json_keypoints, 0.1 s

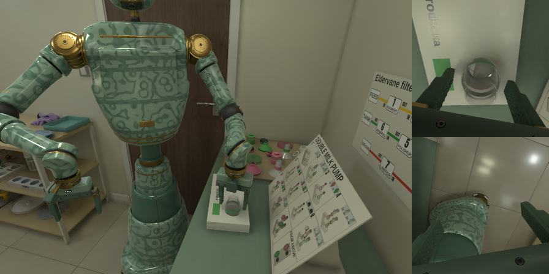R 362 -242 864, 0 0 -100, 0 -100 0, 110. L 455 257 867, 1 -1 -100, 60 80 0, 72. Base. Camera 976 12 1366, -88 25 -40, 27 96 0
{"right": {"points": [361.8, -242.5, 983.6, 361.7, -177.5, 863.6, 361.7, -307.5, 863.6]}, "left": {"points": [453.5, 258.4, 986.9, 482.4, 294.2, 867.0, 427.5, 220.7, 866.9]}, "base": [0.0, 0.0, 0.000]}

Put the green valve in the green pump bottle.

{"right": {"points": [361.8, -242.6, 983.6, 361.7, -177.6, 863.6, 361.7, -307.6, 863.6]}, "left": {"points": [451.7, 258.3, 1016.5, 479.8, 295.3, 896.7, 425.6, 221.4, 896.3]}}
